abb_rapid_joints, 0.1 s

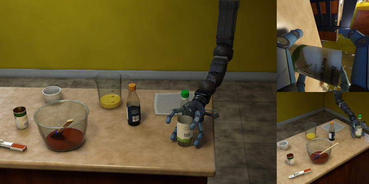R joints 13 15 73 10 -16 46, 586 -198 987, 86 -38 -33, -8 -75 66, 126, tips 0 -71 147, 70 0 146, 0 70 147, -70 0 147. Torso joints 586. Camera 2104 -142 1998, -87 -13 -48, -12 99 -4
MoveAbsJ [13.4,14.8,72.6,10.3,-16.4,46.5], vmax, fine, tool0;
g_MoveTo 125.6;
Set_thumb [0.0,-71.4,146.6];
Set_index [70.3,0.2,146.5];
Set_middle [0.1,70.2,146.8];
Set_ring [-70.5,-0.1,146.8];
Set_torso [586.5];

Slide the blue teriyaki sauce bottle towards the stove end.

MoveAbsJ [13.1,13.0,75.8,10.7,-17.7,46.2], vmax, fine, tool0;
g_MoveTo 124.7;
Set_thumb [0.0,-71.0,146.6];
Set_index [70.3,0.4,146.3];
Set_middle [0.2,70.1,147.0];
Set_ring [-71.1,-0.1,146.8];
